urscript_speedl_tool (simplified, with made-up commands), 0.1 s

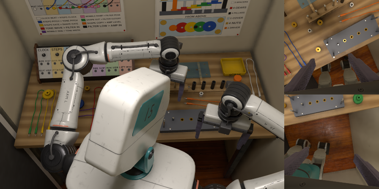R 230 909 441, 0 100 0, 95 0 -30, 128. L 68 956 662, 0 100 -1, 95 0 -30, 94. Base. Camera 1178, -2 82 57, 100 3 0

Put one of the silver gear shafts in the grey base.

right: speedl(in_tool([0.000, 0.000, 0.000, 0.00, 0.00, 0.00]), a=5)
right: rq_move(0)
left: speedl(in_tool([0.173, -0.088, 0.126, 0.00, 0.00, 0.00]), a=5)
left: rq_move(131)
set_base([0.000, 0.000, 0.00])
